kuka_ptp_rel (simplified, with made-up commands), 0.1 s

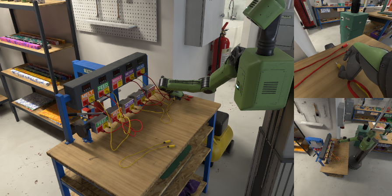R joints 16 40 68 -114 165, 354 -591 21, 8 -50 -86, -100 -8 -5, 11, tips 17 29 106, 18 66 108, 6 44 74, -10 40 66. Torso joints 793. Base. Camera 494 965 855, 4 -88 -47, -100 -2 -3

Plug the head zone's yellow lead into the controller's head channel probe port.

PTP_REL {A1 3.35, A2 -0.50, A3 -5.22, A4 0.28, A5 1.46}
GRIP(11.5)
